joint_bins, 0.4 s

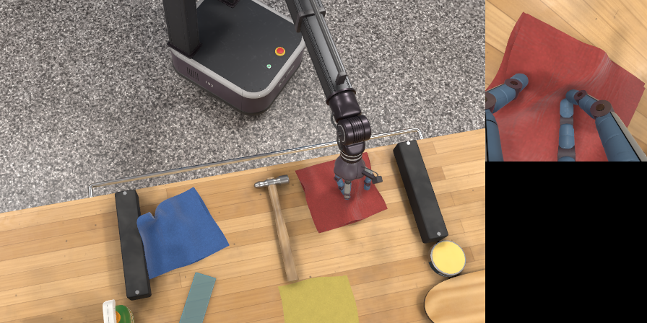R joints 40 231 231 -1 -67 89, 809 -649 916, 29 -27 -92, -63 -77 3, 34, tips 0 -63 146, 10 3 150, -2 2 147. Torso joints 661. Camera 799 -1258 2419, -18 32 -93, 83 56 3

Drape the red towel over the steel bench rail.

128 128 128 128 128 128 73 128 153 124 109 117 108 149 116 110 128
